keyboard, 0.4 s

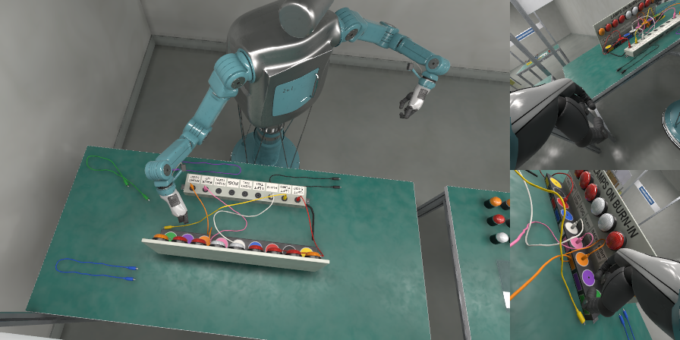R -243 1170 344, -8 100 -5, 49 -1 -87, 10, tips 17 29 106, 18 64 108, 7 43 74. L 660 1104 786, -26 97 4, 18 0 98, 10, tips 17 -29 106, 17 -65 108, 6 -43 74. Base. Camera 1293, 3 91 41, 100 -3 0

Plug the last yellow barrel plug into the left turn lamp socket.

R> d22 f47 s5 k9 q9 j2
